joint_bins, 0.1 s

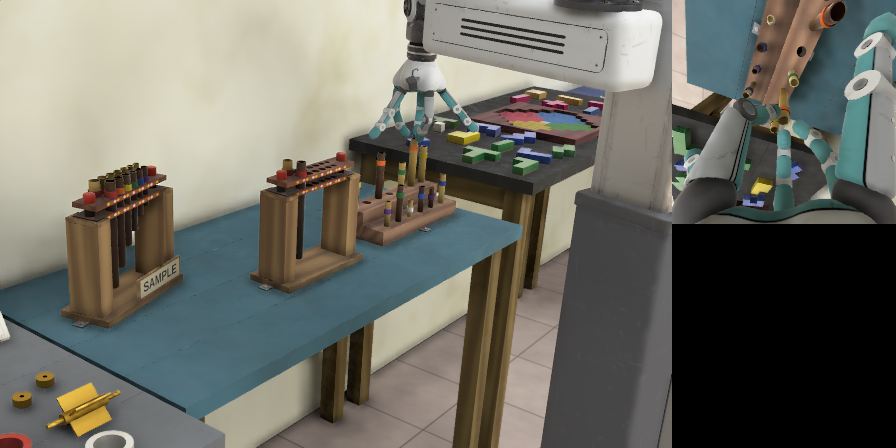R joints 26 71 68 0 41 -8, 641 -277 784, 0 0 -100, 95 -31 0, 23, tips 0 -20 147, 109 -35 133, 11 15 147, -11 16 147, -113 -37 129. Torso joints 770. Base. Camera -609 1001 1223, 71 -61 -34, -64 -77 5

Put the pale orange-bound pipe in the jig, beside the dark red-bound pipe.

128 129 127 128 128 128 30 128 130 128 128 128 128 127 126 128 129 126 128 128 128 128 128 128 128 128
